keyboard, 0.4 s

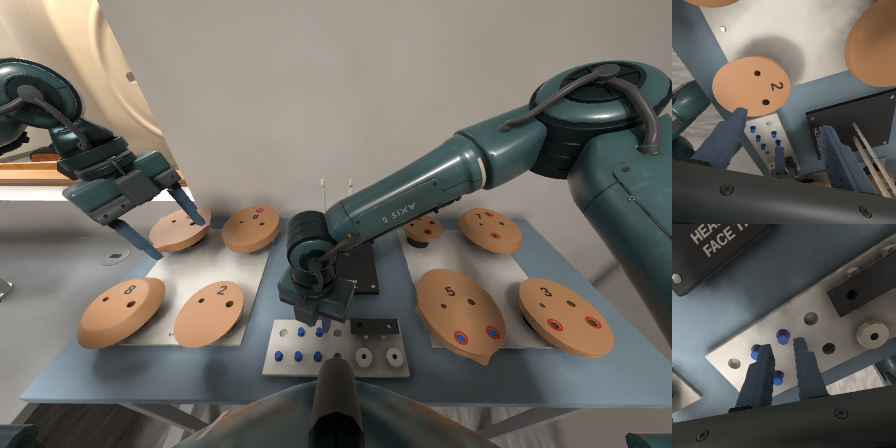R -32 408 201, 0 100 -1, 94 0 -34, 20. L -263 252 272, 26 97 0, 49 -13 86, 70. Base. Head 0 40. Camera 458, 0 64 76, 100 0 0

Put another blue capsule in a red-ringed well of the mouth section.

R> a1 f18 w1 e1
